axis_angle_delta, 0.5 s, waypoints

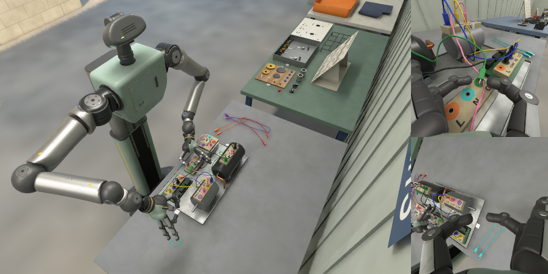R 521 -323 249, 40 49 -77, 42 -85 -32, 22, tips 0 -21 129, 23 101 131, 0 19 130, -23 103 129. L 345 -5 60, 61 -75 -26, -78 -62 -4, 24, tips 0 22 129, 23 -102 130, 0 -20 131, -23 -103 129. Base. Camera 905 -640 1247, -38 54 -75, 84 55 -4

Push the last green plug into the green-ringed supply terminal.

right gripper: 2.2; thumb: 0.0 0.1 0.0; index: 0.0 0.3 -0.2; middle: 0.0 0.0 0.0; ring: 0.0 0.0 0.0
left position: 0.3 -0.3 0.2; rotation: 0.77 0.64 0.01 5.8; gripper: 2.4; thumb: 0.0 0.1 0.0; index: 0.0 -0.1 -0.1; middle: 0.0 0.0 0.0; ring: 0.0 0.0 0.0
